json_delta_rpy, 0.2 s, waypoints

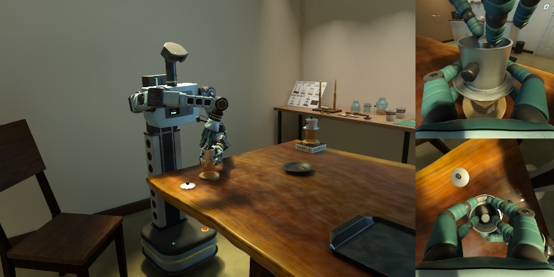R 459 -83 173, -18 -34 -92, -88 48 0, 21, tips 19 -19 131, 19 19 131, -19 19 131, -19 -19 131. L 466 -72 96, 51 -85 -10, -86 -52 0, 56, tips 19 36 131, 19 -37 131, -19 -40 131, -19 40 131. Base. Camera 1710 -1025 609, -77 59 -25, 62 79 -5

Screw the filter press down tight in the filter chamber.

{"right": {"position": {"x": 9.7, "y": -1.8, "z": 0.5}, "rotation": {"roll": -0.7, "pitch": 0.2, "yaw": 39.5}, "middle": {"middle_x": 0.0, "middle_y": -0.3, "middle_z": -0.1}, "ring": {"ring_x": 0.0, "ring_y": 0.1, "ring_z": 0.1}}, "left": {"position": {"x": -0.7, "y": 0.3, "z": 0.0}, "grip": 0.37, "thumb": {"thumb_x": 0.0, "thumb_y": -10.4, "thumb_z": -1.1}, "index": {"index_x": 0.0, "index_y": 21.4, "index_z": -4.0}, "middle": {"middle_x": 0.0, "middle_y": 25.5, "middle_z": -4.1}, "ring": {"ring_x": 0.0, "ring_y": -24.8, "ring_z": -4.0}}, "base": {"forward": -0.6, "left": 0.2, "turn_left": 0.0}}
